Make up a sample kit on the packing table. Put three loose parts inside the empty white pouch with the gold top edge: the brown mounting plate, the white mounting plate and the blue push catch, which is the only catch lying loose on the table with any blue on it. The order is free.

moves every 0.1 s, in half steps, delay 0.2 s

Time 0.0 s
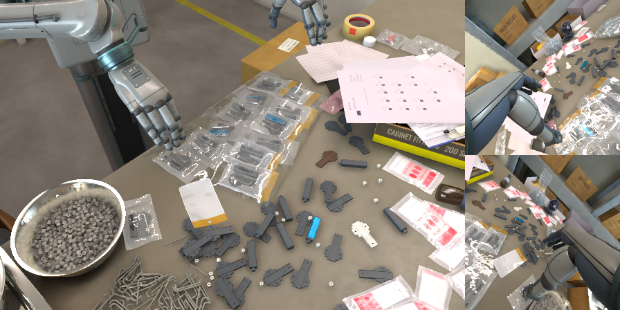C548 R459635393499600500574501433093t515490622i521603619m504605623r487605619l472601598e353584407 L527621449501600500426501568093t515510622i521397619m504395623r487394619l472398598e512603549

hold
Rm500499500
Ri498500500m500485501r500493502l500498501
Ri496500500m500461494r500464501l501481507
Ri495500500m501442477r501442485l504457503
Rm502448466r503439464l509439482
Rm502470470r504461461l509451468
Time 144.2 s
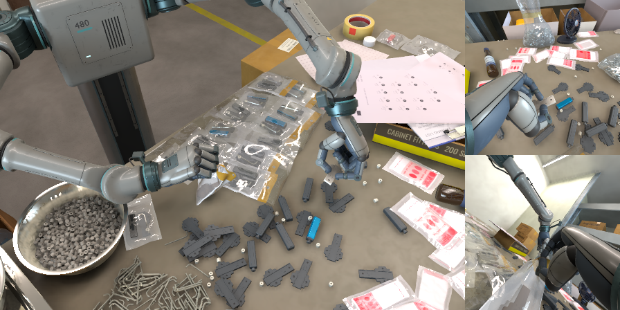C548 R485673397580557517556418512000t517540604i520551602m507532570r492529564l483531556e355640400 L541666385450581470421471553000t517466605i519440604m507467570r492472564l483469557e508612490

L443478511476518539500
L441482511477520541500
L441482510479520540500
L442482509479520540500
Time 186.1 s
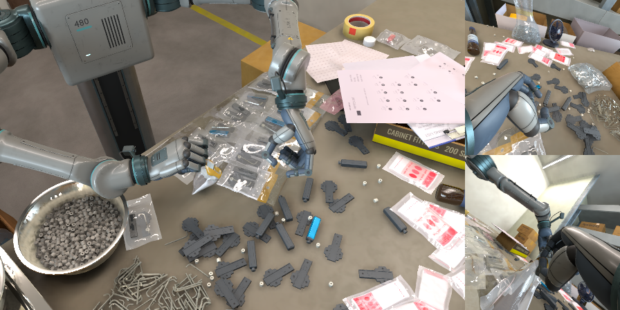C548 R480671401580558517556418512000t517540604i520550602m507532570r492529564l483531556e350632400 L517663383445569453419470550009t517472604i518432605m506464587r492468578l482468570e517627509

L535532462535498462500
L530536460535498462500
L522546461531500466500
L515554467523500474500
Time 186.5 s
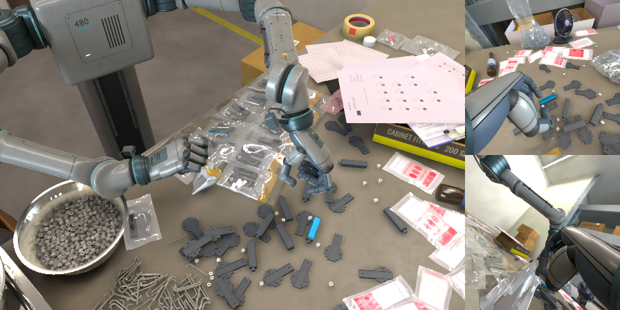C548 R480671401580558517556418512000t517540604i520550602m507532570r492529564l483531556e350632400 L527669376471592475411483542009t517472604i518432605m506464587r492468578l482468570e510623489

L510558473515500484500
L508554474508500490500
L508546479
L506536484
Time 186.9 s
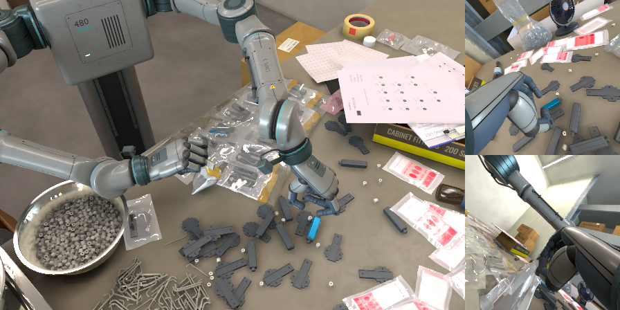C548 R480671400580558517556418512000t517540604i520550602m507532570r492529564l483531556e350632400 L531680369487599490409492540009t517472604i518432605m506464587r492468578l482468570e497626472

L505526491
L502516495
L500508496
hold
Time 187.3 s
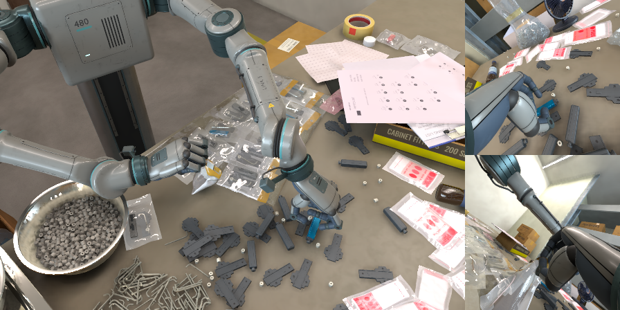C548 R480671400580558517556418512000t517540604i520550602m507532570r492529564l483531556e350632400 L533687366488599490409493540009t517472604i518432605m506464587r492468578l482468570e490631466

hold
hold
R498500496500508500500
R496498491500516500500e477530504
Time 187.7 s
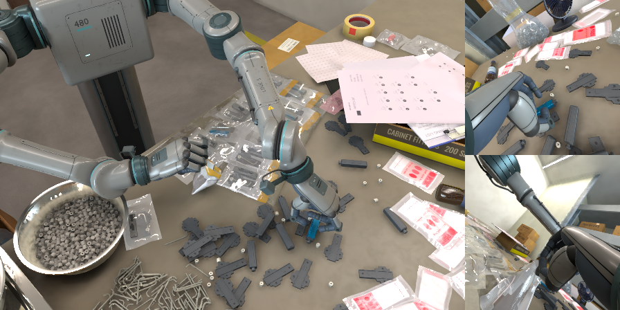C548 R480671400580558517556418512000t517540604i520550602m507532570r492529564l483531556e350632400 L533688366488599490409493540009t517472604i518432605m506464587r492468578l482468570e489632465

R493498485500522500500
R494496483499526498500
R494496483499526498500
R494496483500526500500
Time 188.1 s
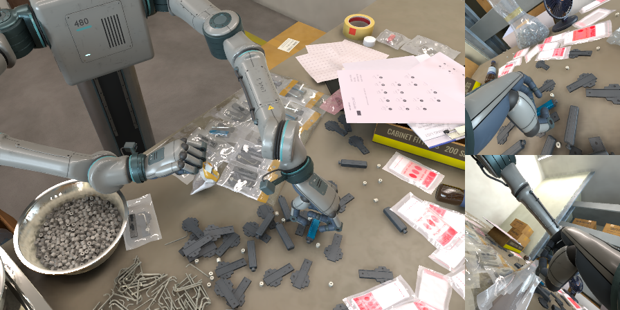C548 R479671398581558507557418505000t517540604i520550602m507532570r492529564l483531556e346638401 L533687366488599490409493540009t517472604i518432605m506464587r492468578l482468570e489631465

R497496488500520500500e482616543
R494500487500514500500e492610550
R493500485e498566534
R496500491500504500500e497524512
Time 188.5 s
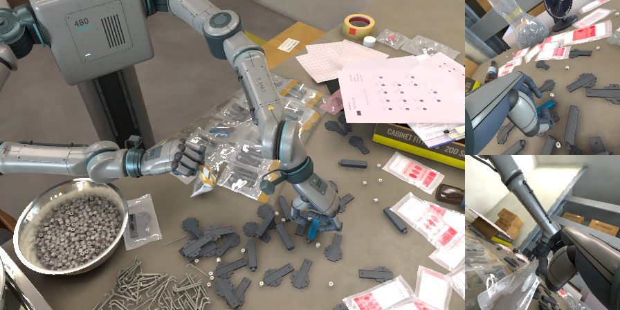C548 R478670395581558494557418496000t517540604i520550602m507532570r492529564l483531556e340657407 L533687366488599490409493540009t517472604i518432605m506464587r492468578l482468570e489631465

Re499504503
R500500500
hold
hold
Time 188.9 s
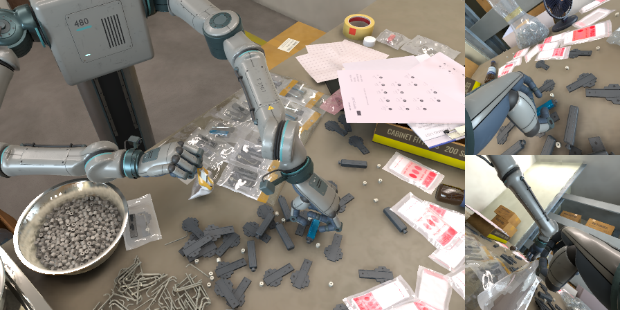C548 R477670393581558492558418494000t517540604i520550602m507532570r492529564l483531556e340665411 L533687366488599490409493540009t517472604i518432605m506464587r492468578l482468570e489631465

hold
hold
hold
R505494511499494498500 L500508500t500499500i500502499r500500499
R504492509499490498500e501400453 L499516498t500496499i500504498m500501497r500501497l501500498
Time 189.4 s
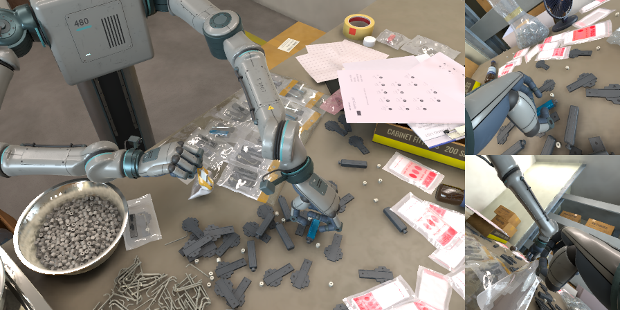C548 R477670393581558492557418494000t517540604i520550602m507532570r492529564l483531556e340666411 L533688366488599490409493540009t517472604i518432605m506464587r492468578l482468570e489631465

R499490503500488500500e503386454 L499522498t500499500i500502500m501500500r500500499l501500500
R495490502501486502500e506400469 L499520498t500497499i500503499m500501498r500501498l501500499
R496488511500482500500e515422480 L500518500t500501501i500499501m500499502r500500501l500500502
R497488512500480500500 L500516500
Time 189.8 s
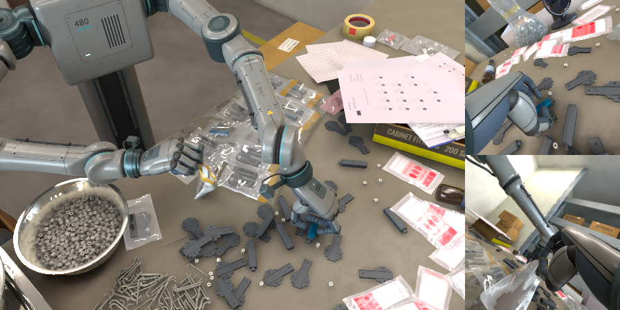C548 R478668395582557497557418498000t517540604i520550602m507532570r492529564l483531556e340650404 L533691366488599490409493540005t517470603i518435605m507464585r492469577l482468569e488633464

R500490513501480502500 L499514498
R501490511501482502500 L499510498
R500492509501488502500
R499494507500492500500
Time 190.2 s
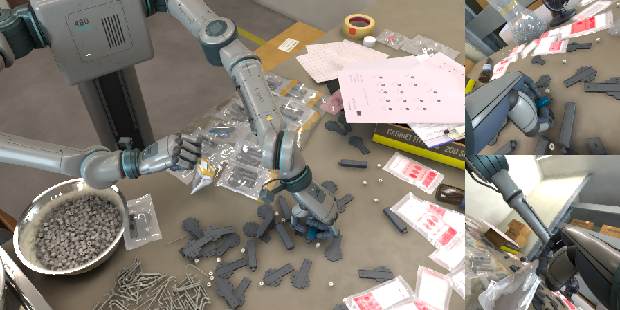C548 R477666398581557510557418507000t517540604i520550602m507532570r492529564l483531556e344633400 L532694365488599490409493540007t517470604i518434605m506464587r492469578l482468571e486635463

hold
hold
R500500500 L500502500
hold
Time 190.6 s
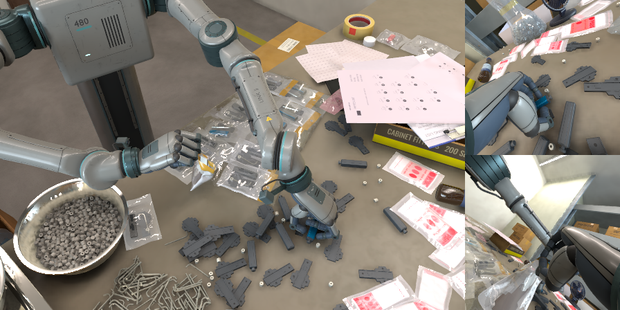C548 R477665399581557513557418509000t517540604i520550602m507532570r492529564l483531556e345630400 L532694366488599490409493540007t517470604i518434605m506464587r492469578l482468571e486635463

hold
hold
L502502499
L502504499
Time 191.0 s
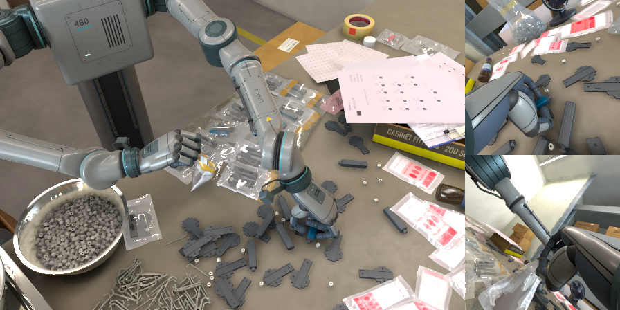C548 R477665399581557513557418509000t517540604i520550602m507532570r492529564l483531556e345630400 L532694366488599490409493540007t518470604i518434605m506464587r492469578l482468571e486635463

hold
hold
hold
hold
hold
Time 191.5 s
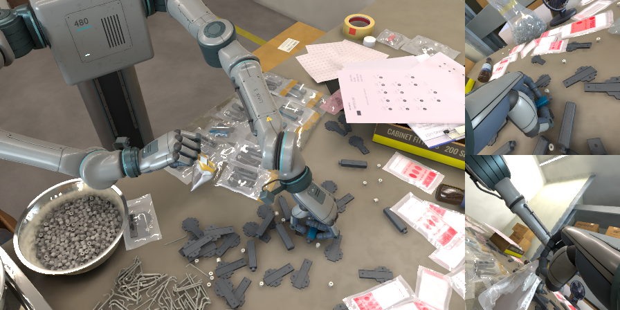C548 R477665399581557513557418509000t517540604i520550602m507532570r492529564l483531556e345630400 L533695366488599490409493540007t518470604i518434605m506464587r492469578l482468571e486636463

Lt500501500
Lt500495500i501505499
hold
Lt500496500i500505499
Li500505499
Lt500500499i500503499m500500499r500500499
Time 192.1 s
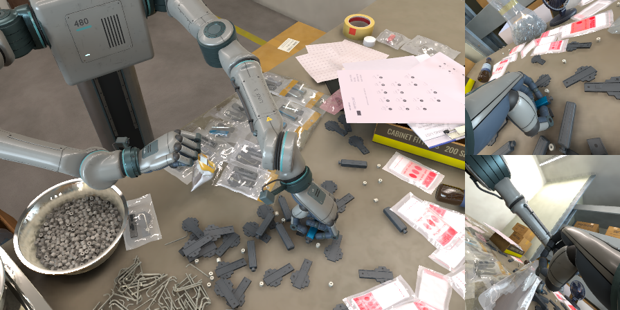C548 R477665399581557513557418509000t517540604i520550602m507532570r492529564l483531556e345630400 L533695366488599490409493540002t518467604i519438605m506464587r492469578l482468571e486636463

Lt500496498i501506497m500502496r500501496l501500497
Lt501492496i502509494l502501496
Lm500502496r500501496
Lt501490496i502510494m500502496r500501496l502501496
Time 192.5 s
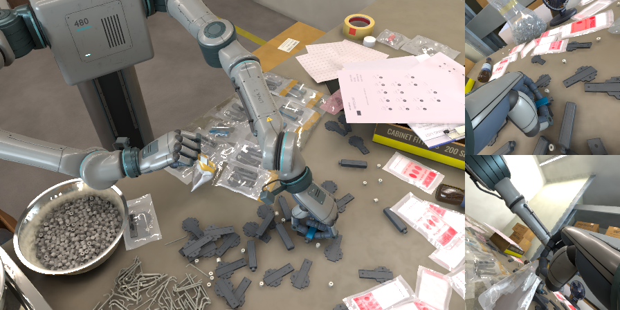C548 R477665399581557513557418509000t517540604i520550602m507532570r492529564l483531556e345630400 L533695366488599490409493540000t518467603i519440604m506464585r492469578l482468570e485636463

Li502510495m500502496r500501496l501501496
Lm500501496r500501496l501501496
Lm500501496r500501496l501501496
Lm500501496r500501496l501500497
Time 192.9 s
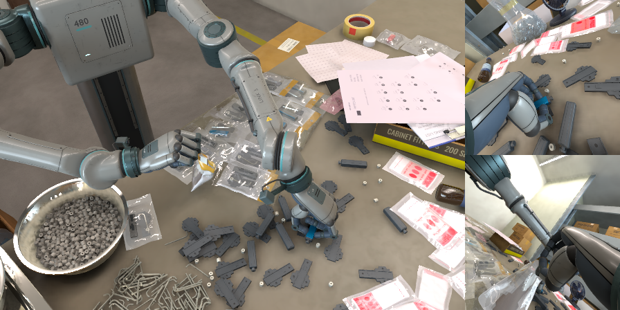C548 R477665399581557513557418509000t517540604i520550602m507532570r492529564l483531556e345630400 L533695366488599490409493540000t518466603i519440603m507467580r492470573l483470564e486636463

Lt500491495m500501496r500501496
Lm500501496r500501496l500499498
hold
Lm500500497r500500496l500499498
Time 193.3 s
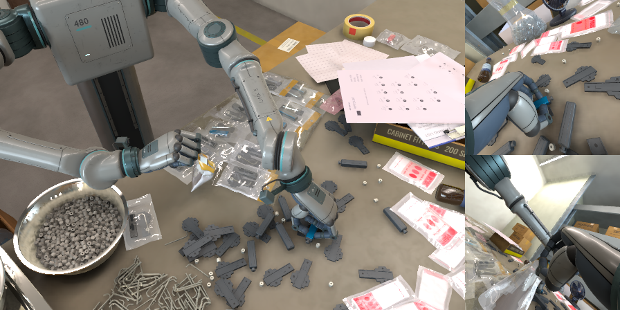C548 R477665399581557513557418509000t517540604i520550602m507532570r492529564l483531556e345630400 L533695366488599490409493540000t518465604i519440604m507468576r492471569l484470560e486636463

hold
hold
L500502500m500499498r499499498
L500500500
L502498499
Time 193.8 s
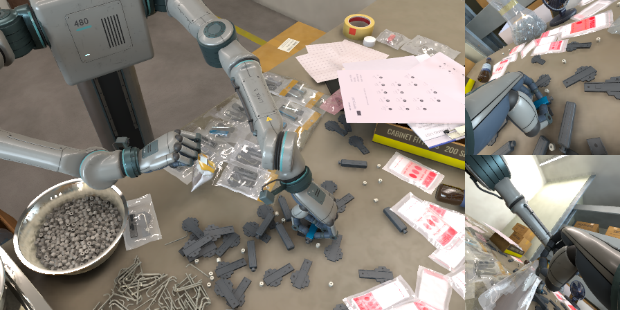C548 R477665399581557513557418509000t517540604i520550602m507532570r492529564l483531556e345630400 L532695366488599490409493540000t518465604i519440604m507468572r492472565l483469557e486636463

L500494500
L500488500
L500484500
L498480501
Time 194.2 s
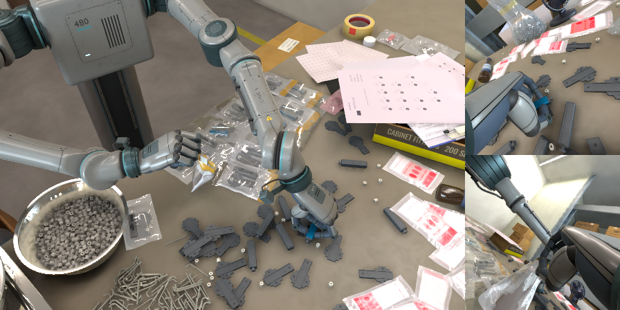C548 R477665399581557513557418509000t517540604i520550602m507532570r492529564l483531556e345630400 L532694366488599490409493540000t518465604i519440604m507467570r492471565l483469557e486635463

L499476503
L497472503
L497472503e513490509
L499482503
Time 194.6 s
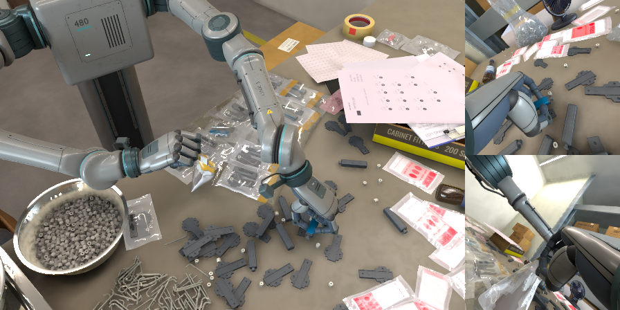C548 R477665399581557513557418509000t517540604i520550602m507532570r492529564l483531556e345630400 L532689366488599490409493540000t518465604i519440604m507467570r492471565l483469557e488632464

hold
hold
hold
R503508501499502503500
R504518500499506507500
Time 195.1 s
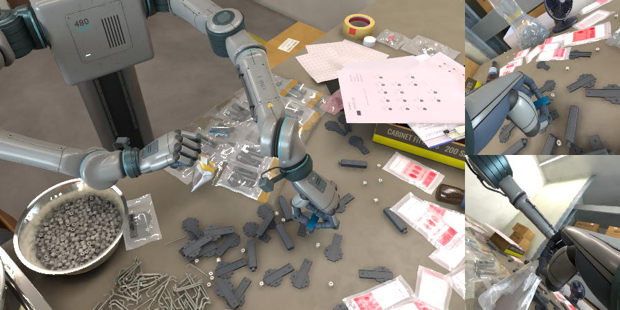C548 R477665399581557513557418509000t517540604i520550602m507532570r492529564l483531556e345630400 L532686366488599490409493540000t518465604i519440604m507467570r492471565l483469557e491631466

R511522499500510509500
R518524496500512509500
R523524496501512511500
R523522494499512512500
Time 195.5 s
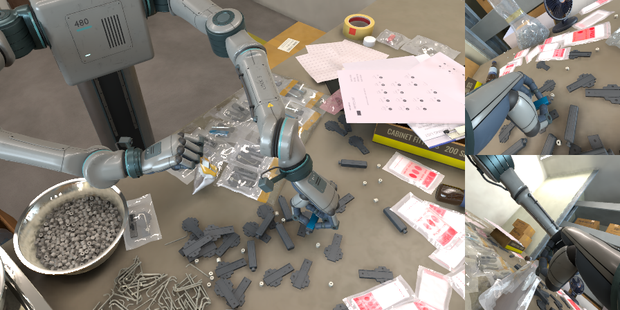C548 R478668399579561509560421507000t517540604i520550602m507532570r492529564l483531556e345632400 L532686366488599490409493540000t518465604i519440604m507467570r492471565l483469557e491631466

R526520490499512512500
R528520489500512513500 Lt501490494r500500498
R528520489500512513500
R526522490500512513500e520584519
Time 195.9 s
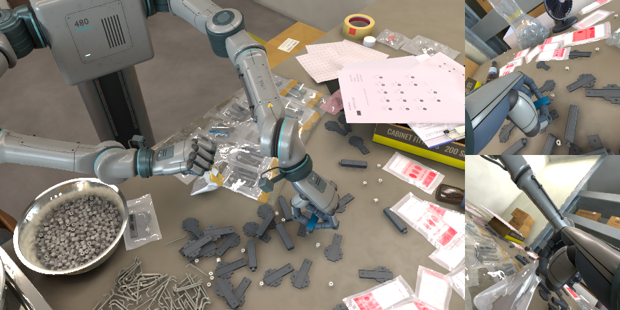C548 R483673397574567502567426502000t517540604i520550602m507532570r492529564l483531556e348639400 L532686366488599490409493540000t518465604i519440604m507467570r492471565l483469557e491631466

R523524487500512515500
R523524487500514515500
R522520490501512513500
R516516493501508511500
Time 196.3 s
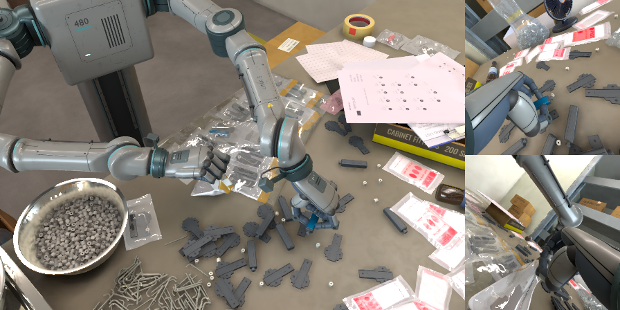C548 R489678395566575497575434496000t517540604i520550602m507532570r492529564l483531556e353653403 L532686366488599490409493540000t518465604i519440604m507467570r492471564l483469557e490631466

R509508496
hold
R498500501500502500500
hold
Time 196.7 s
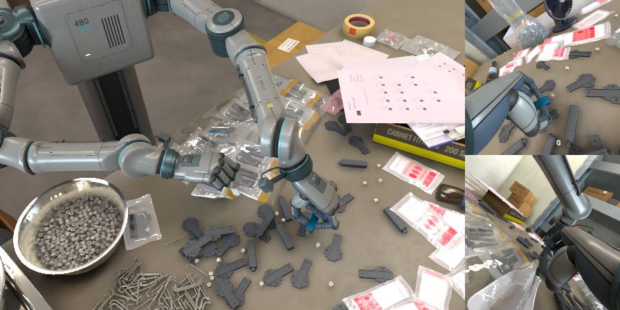C548 R492682393560580493579440491000t517540604i520550602m507532570r492529564l483531556e358659406 L532686366488599490409493540000t518465604i519440604m507467570r492471564l483469557e490631466

hold
hold
hold
hold
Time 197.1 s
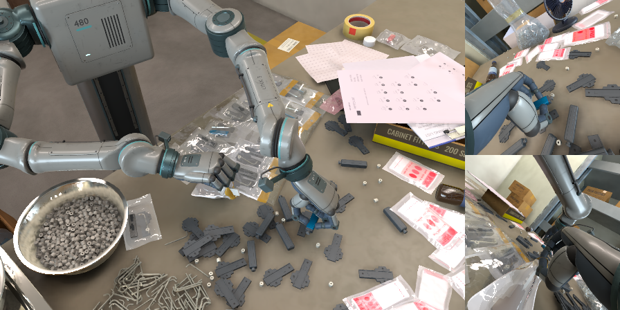C548 R492682394560580493579440490000t517540604i520550602m507532570r492529564l483531556e358659406 L532686366488599490409493540000t518465604i519440604m507467570r492471564l483469557e491631466

R506504499499500503500
R511510499501502506500
R513516499502504510500
R514518498502506510500
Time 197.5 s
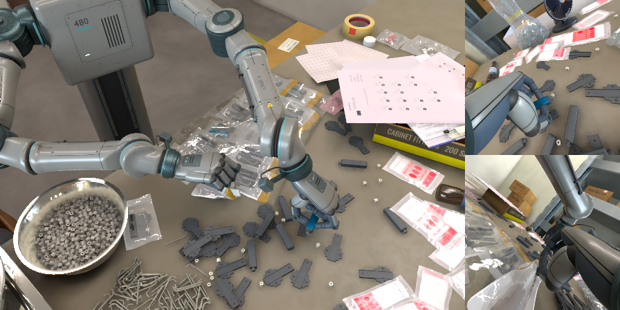C548 R493683394558581493580441490000t517540604i520550602m507532570r492529564l483531556e358659406 L532686366488599490409493540000t518465604i519440604m507467570r492471564l483469557e491631466

R515516500501504511500
R513516500501504511500
R513516499502504508500
R511514499502502508500 Lt500490493i501510495
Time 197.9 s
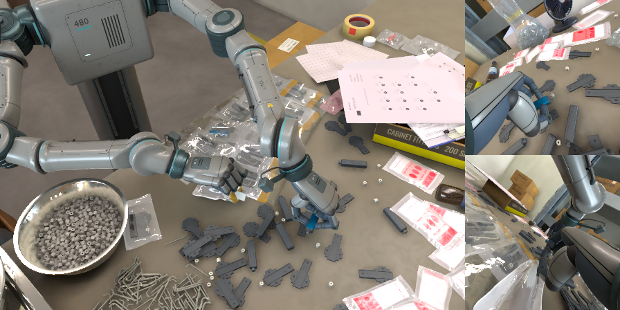C548 R495687393552585492584448487000t516540604i520550602m507532570r492529564l483531556e363660406 L532686366488599490409493540000t518465604i519440604m507467570r492471564l483469557e490631466

R506508499
hold
hold
hold
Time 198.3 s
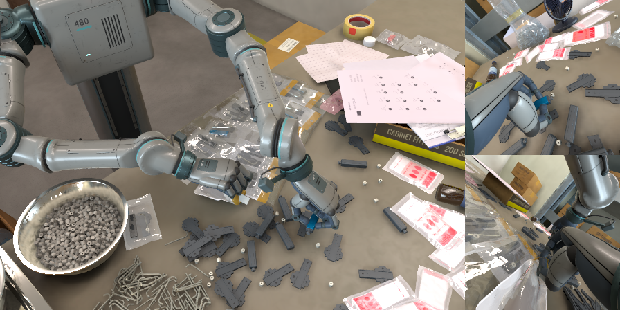C548 R497689393548588492586452485000t516540604i520550602m507532570r492529564l483531556e367659407 L532686366488599490409493540000t518465604i518439604m507467570r492471564l483469557e490631466

hold
hold
hold
hold
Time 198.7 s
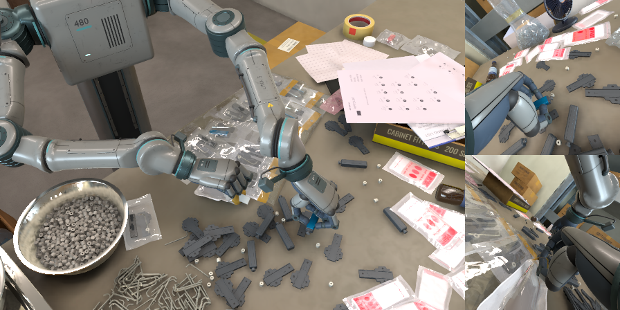C548 R497689393548588492586452485000t516540604i520550602m507532570r492529564l483531556e367659407 L532686366488599490409493540000t518465604i518439604m507467570r492471564l483469557e491631466

hold
hold
hold
hold
